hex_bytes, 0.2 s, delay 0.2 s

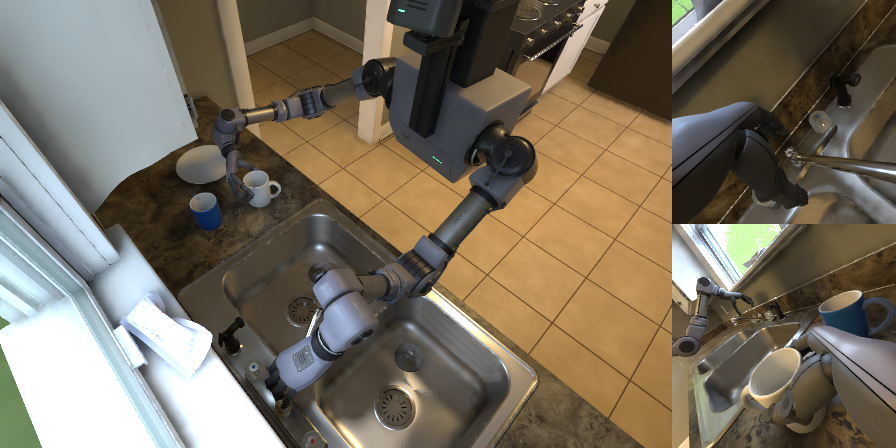R -242 883 855, 82 42 -38, -42 0 -91, 72, tips 15 6 125, 25 95 127, 5 91 125, -15 90 122, -37 91 108. L -69 807 247, 0 100 0, 92 0 39, 80, tips 15 1 124, 25 -94 125, 5 -94 125, -15 -95 122, -38 -94 107. Base. Camera 950, 1 78 62, 100 -1 0

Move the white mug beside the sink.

89B8117B67E780180E6618008008008008008008008008007F581D7FF80080080080080080080080080029E800800800800800800800800800800800800800800800800800800
